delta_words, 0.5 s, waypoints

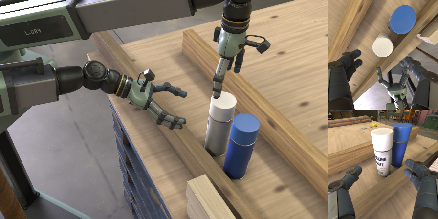R 50 674 683, 92 37 -10, -11 0 -99, 94, tips 0 -56 146, 12 55 147, -12 54 147. L 156 562 671, 0 100 0, -46 0 -89, 95, tips 0 57 145, 12 -55 147, -12 -55 147. Camera 833, 1 71 71, 100 -1 0

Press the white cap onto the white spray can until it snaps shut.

done
